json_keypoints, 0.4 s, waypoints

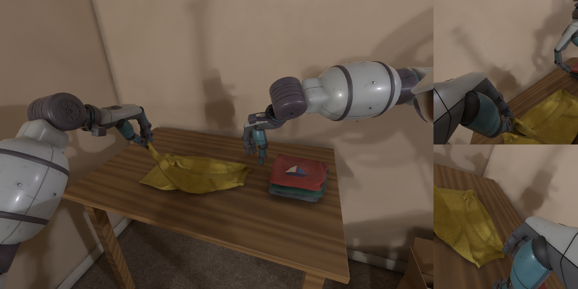R 737 -55 151, 0 1 -100, 100 5 0, 54, tips 21 21 153, 30 95 155, 6 95 155. L 806 292 244, 30 -29 -91, -65 64 -42, 0, tips 21 -49 154, 30 -68 156, 6 -63 155. Base. Camera 139 238 551, 85 -23 -48, -29 -96 -5
{"right": {"points": [737.0, -56.2, 270.8, 700.4, -57.2, 150.7, 774.1, -53.7, 150.9], "thumb": [21.0, 20.9, 153.3], "index": [30.3, 95.1, 154.7], "middle": [5.9, 95.1, 154.6]}, "left": {"points": [770.0, 326.3, 352.7, 799.6, 298.2, 239.4, 812.6, 285.5, 247.8], "thumb": [21.4, -49.5, 154.4], "index": [30.4, -67.9, 155.8], "middle": [5.9, -63.4, 155.2]}, "base": [0.0, 0.0, 0.000]}

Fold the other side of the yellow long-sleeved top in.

{"right": {"points": [737.0, -55.7, 270.7, 700.6, -56.9, 150.7, 773.8, -53.5, 150.8], "thumb": [21.2, 21.5, 153.3], "index": [30.3, 94.7, 154.7], "middle": [5.2, 95.8, 155.4]}, "left": {"points": [721.0, 372.8, 319.0, 756.9, 334.4, 210.7, 768.5, 321.7, 220.8], "thumb": [23.2, -68.0, 148.2], "index": [29.4, -54.7, 150.9], "middle": [6.5, -56.7, 151.7]}, "base": [0.0, 0.1, 0.000]}
